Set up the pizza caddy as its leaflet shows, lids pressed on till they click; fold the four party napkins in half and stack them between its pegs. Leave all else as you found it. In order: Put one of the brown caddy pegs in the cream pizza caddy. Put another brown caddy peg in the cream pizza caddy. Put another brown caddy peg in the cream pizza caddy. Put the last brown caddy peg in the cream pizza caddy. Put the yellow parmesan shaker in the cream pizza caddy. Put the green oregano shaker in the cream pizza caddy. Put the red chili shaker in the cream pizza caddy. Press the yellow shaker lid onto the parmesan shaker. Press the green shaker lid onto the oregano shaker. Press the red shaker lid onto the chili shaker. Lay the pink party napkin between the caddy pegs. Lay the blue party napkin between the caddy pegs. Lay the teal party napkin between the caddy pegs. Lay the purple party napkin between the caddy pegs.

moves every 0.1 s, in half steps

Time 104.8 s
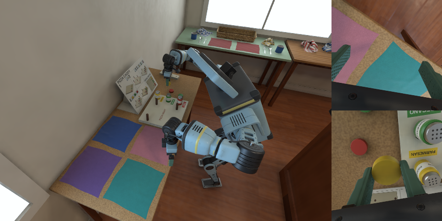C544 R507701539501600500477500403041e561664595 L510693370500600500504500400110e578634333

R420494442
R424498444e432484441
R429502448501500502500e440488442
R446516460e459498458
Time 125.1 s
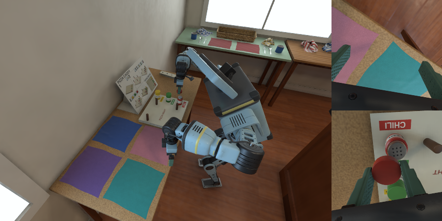C544 R531701515500600501486501401042e553659588 L510693370500600500504500400110e578635333

R514524458497496500500
R507526480
R504520495
R500512500
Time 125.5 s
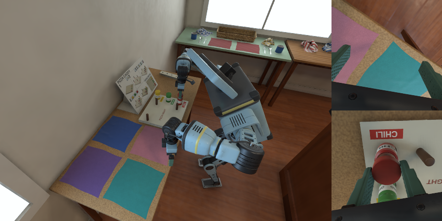C544 R533707510500600500488500401042e549661585 L510693370500600500504500400110e578635333

hold
hold
hold
R501504502
R501510502
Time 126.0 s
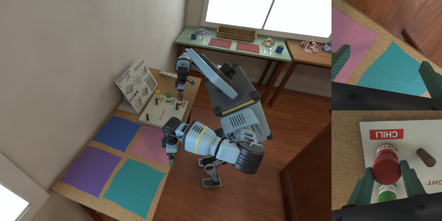C544 R533708510500600500488500401042e549661585 L510693370500600500504500400110e578635333

R501512502
R500512500
R500512500
R500512500
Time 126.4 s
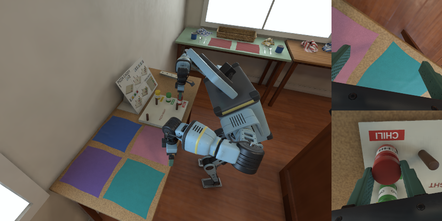C544 R533710510500600500488500401042e549662585 L510693370500600500504500400110e578635333

R500512500
R500512500e501500502
R500512500e501500502
R500514500e500502500
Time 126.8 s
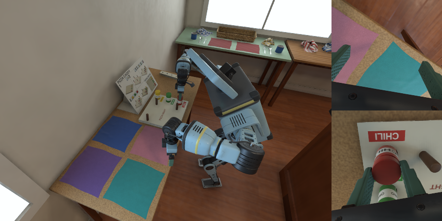C544 R533712510500600500488500401042e549663585 L510693370500600500504500400110e578635333

R500518500
R501522502
hold
hold
R498518501
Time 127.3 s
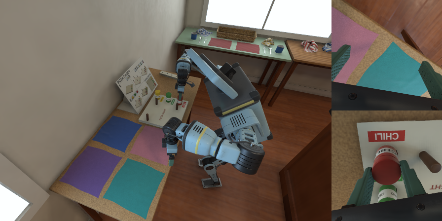C544 R533712510499600499488499401042e549663585 L510693370500600500504500400110e578635333

R498512501
R501506502
R501502502
R500496500
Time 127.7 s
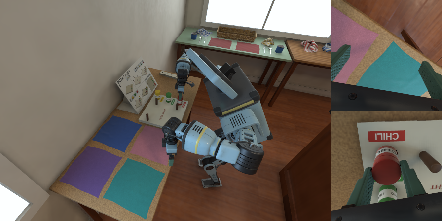C544 R533712510500600499488499401042e549663585 L510693370500600500504500400110e578635333

R500492500
R500492500
hold
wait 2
R500502500
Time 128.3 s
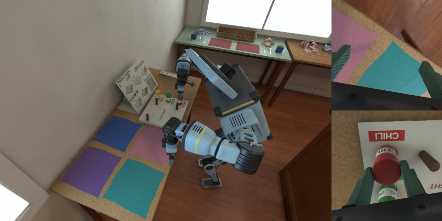C544 R533711510500600500488499401042e549662585 L510693370500600500504500400110e578635333

R500506500
R500508500
R500508500
hold
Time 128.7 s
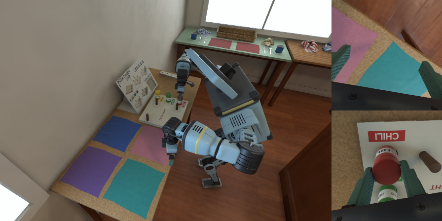C544 R533712510500600500488500401042e549663585 L510693370500600500504500400110e578635333

hold
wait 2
R500502500502500499524
hold
hold
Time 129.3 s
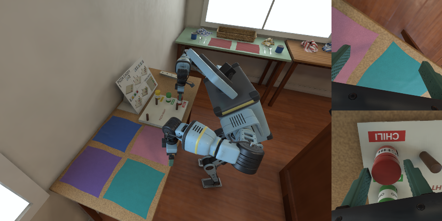C544 R533712510500600500488500401060e549663585 L510693370500600500504500400110e578635333

hold
hold
hold
R500492500
R500482500
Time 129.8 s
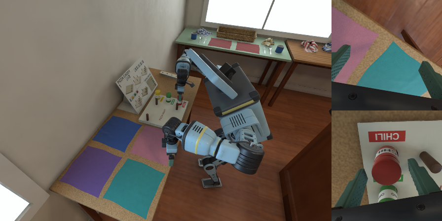C544 R533712510500600500488500401066e549663585 L510693370500600500504500400110e578635333

R500468500
R500458500
R500454500
R500454500e504476499
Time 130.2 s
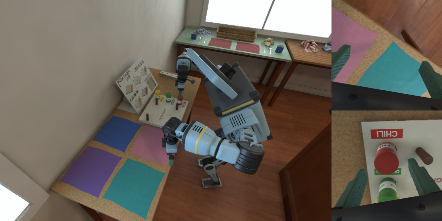C544 R533704510500600500488500401066e549659584 L510693370500600500504500400110e578635333

R498464501e504480499
R500478500e502488499
R500490500e500492497
hold
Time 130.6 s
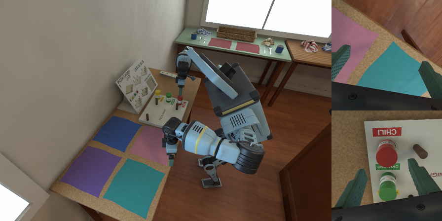C544 R533697510500600500488500401066e550656584 L510693370500600500504500400110e578635333

hold
hold
R500502500
L500502500
Re502496503 Le499492498
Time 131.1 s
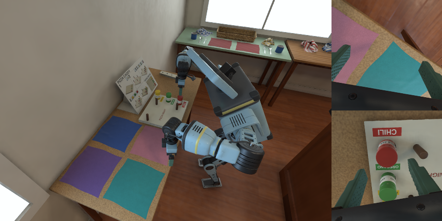C544 R533698510500600500488500401066e550656584 L510694370500600500504500400110e578635333

Re502490503 Le497484500
R500502500e502486503 Le497482500
Re504486502 Le497480500
R500502500e504482502 L500502500e497476500
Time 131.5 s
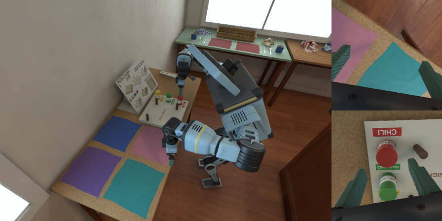C544 R533698510500600500488500401066e550653584 L510694370500600500504500400110e577631333

R500502500e505480504 Le496474501
Re504480502 Le494474499
Re504478502 Le494472499
Re504476502 Le494470502
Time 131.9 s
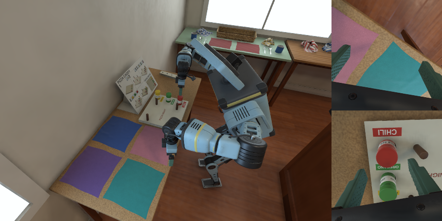C544 R533698510500600500488500401066e551648585 L510694370500600500504500400110e576625333

R500502500e504478502 Le494472502
Re504478502 Le494472502
Re506476501 Le492470503
R501500502e506474501 L500500500e492470503
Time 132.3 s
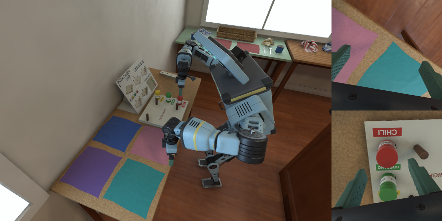C544 R533698510500600500488500401066e551643585 L510694370500600500504500400110e575619333

Re506476501 Le494472505
Re504482499 L500498500e495478504
R500498500 Le497484502
hold
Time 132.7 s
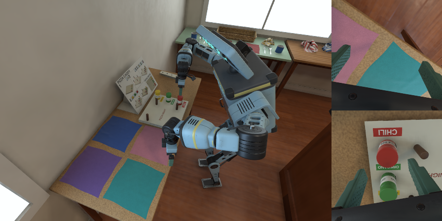C544 R533698510500600500488500401066e552638584 L510694370500600500503500400110e574613334

hold
hold
hold
hold
hold
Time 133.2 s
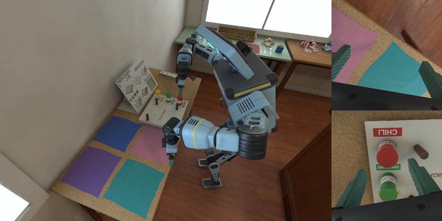C544 R533698510500600500488500401066e552638584 L510694370500600500503500400110e574613334

hold
L502498499
L502498496503498500500
L505496494504496499500
L507496492507496500500e513498490
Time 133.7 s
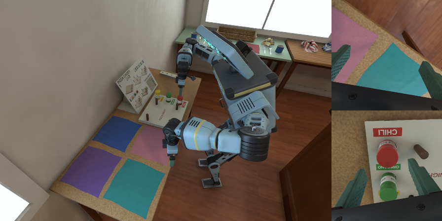C544 R533698510500600500488500401066e552638584 L511693369500600502505502400110e575614333

L511496492510494500500e519498489
L513494490512492499500
L516496488513492498500
L514492489516490501500
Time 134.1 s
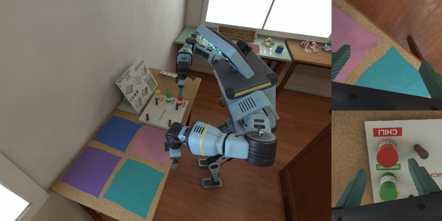C544 R533698510500600500488500401066e552638584 L514692367500599512511512401110e580615329

L518494491517490500500e535514477
L520494493520490500500e536514478
L521494495524490499500e541524475
L522494496527488500500e545530474
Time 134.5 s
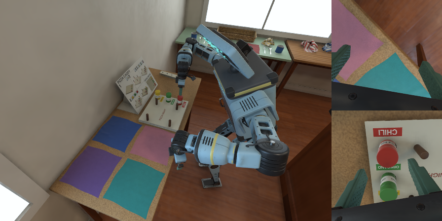C544 R533698510500600500488500401066e552638584 L518691365498596528519528406110e589620324

L521492502531488502500e548532474
L522492506532490503500e547540476
L520492507534490502500e549548476
L518492511538490504500e545554480
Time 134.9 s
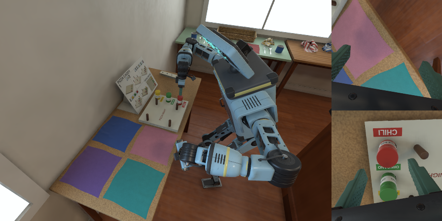C544 R533698510500600500488500401066e552638584 L522689366494587548525548416110e599629319

L515488517539492506500e544560482
L514488519539496509500e542566486
L511492522538500514500e537576490
L505494521534504519500e531574495
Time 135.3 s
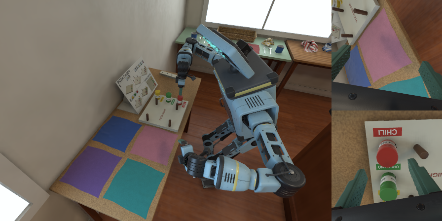C544 R533697510500600500488500401066e552638584 L525687371484566574521575437110e609643315

L500502520528508521500
L495508521519512526500
L493516520510514527500e500578507
L491522522506518528500
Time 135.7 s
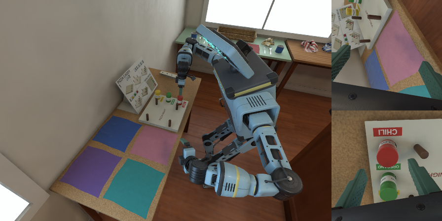C544 R533697510500600500488500401066e552638584 L525688374480553582503584446110e612653315

L484528532503524535500e479598515
L479534538502528536500e466576518
L479530538498526531500e465552516
L481528541497526530500e463544517
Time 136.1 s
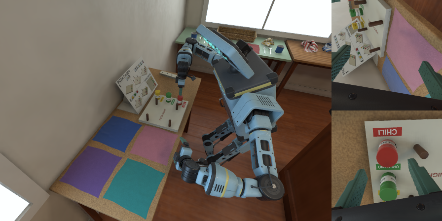C544 R533698510500600500488500401066e552638584 L521695382485549586471581449110e606670319

L480526547497528530500e455542520
L479524553497530530500e449536522
L480522560495532531500e445532526
L479518565494534532500e439524528
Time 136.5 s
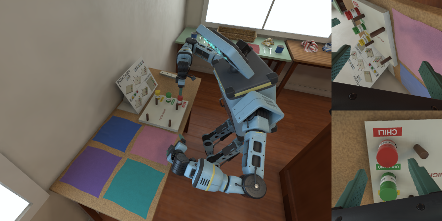C544 R533697510500600500488500401066e552638584 L516701394494549587441569458110e594679324

L479516570494536532500e433514530
L479512570493538530500e431508531
L482508570491538532500e431502534
L485508568489540533500e432494535
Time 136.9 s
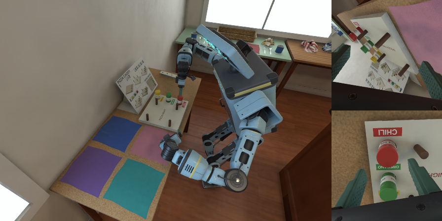C544 R533697510500600500488500401066e552638584 L512703410508554584417550475110e579681331

L486506565488540534500e430486537
L486504562487540532500e430480537
L487502557485542531500e433472537
L488500551484542532500e435466540
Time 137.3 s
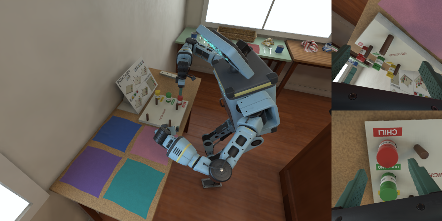C544 R533697510500600500488500401066e552638584 L508704423518566573403526501110e564677339

L489500546481540531500e441460538
L487500539480538530500e446456538
L485498531480538527500e451454538
L483498525480538527500e456452538
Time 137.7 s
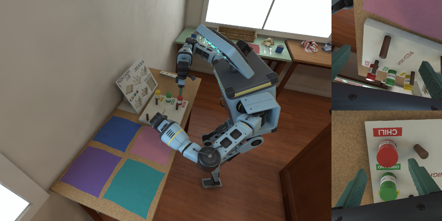C544 R533697510500600500488500401066e552638584 L505704431522580556404507528110e551667348

L484498519479536528500e462450536
L482496513476532525500e466448535
L480492507478530524500e469450535
L481492504478530521500e475448531
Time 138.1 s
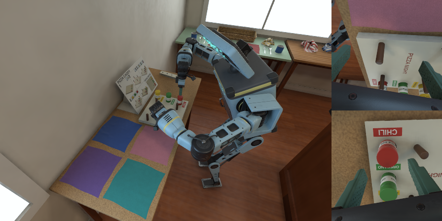C544 R533698510500600500488500401066e552638584 L501703434517592536414496552110e543656356

L480490500479528518500e478450531
L480488497479524518500e483454527
L481488494480522517500e488456524
L480486493481520514500e489458526
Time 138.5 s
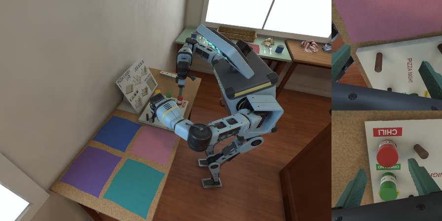C544 R533697510500600500488500401066e552638584 L498701433511597520425495566110e539646362

L481486491482518513500e493464520
L483488490484516512500e493470520
L484488492486514511500e494470519
L487488492489510508500e496474515
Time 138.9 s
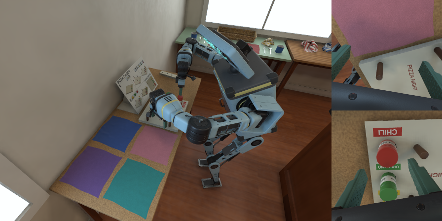C544 R533698510500600500488500401066e552638584 L493698431503600506435498576110e538638367

L490490493490508507500e497482512
L491492494492506506500e499484508
L495496496494504502500e499486508
L497496500
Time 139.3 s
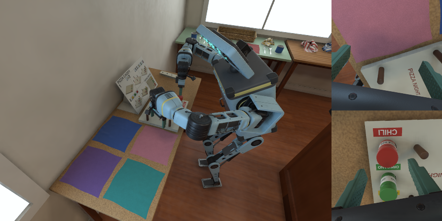C544 R533698510500600500488500401066e552638584 L492696430500600500438500579110e538635369

L497498500498502501500
L500500500
hold
hold
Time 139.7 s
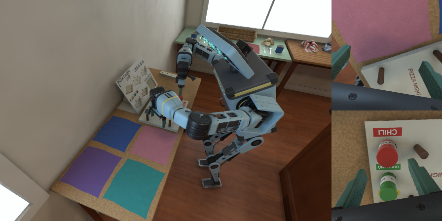C544 R533697510500600500488500401066e552638584 L492696430500600500439500579110e537634369

R500500497500504500500
R501500494500508500500
R500500490500512500500
R500500487500518500500 L500500500500500500495
